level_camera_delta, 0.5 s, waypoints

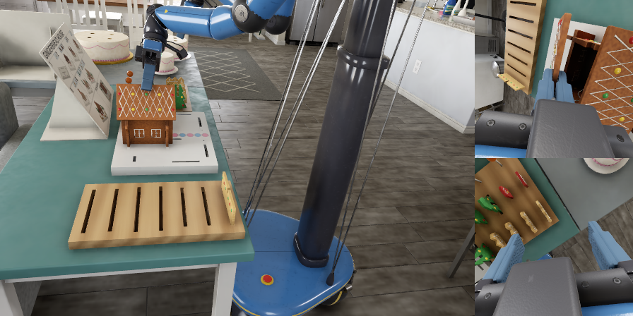R -178 296 1472, -29 94 17, 23 -10 97, 94. L -224 359 974, -3 74 -67, -18 66 73, 7. Base. Camera 549, 5 50 86, 100 -9 0

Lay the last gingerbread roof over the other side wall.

R500500500 L501509503499505499501 B500500500
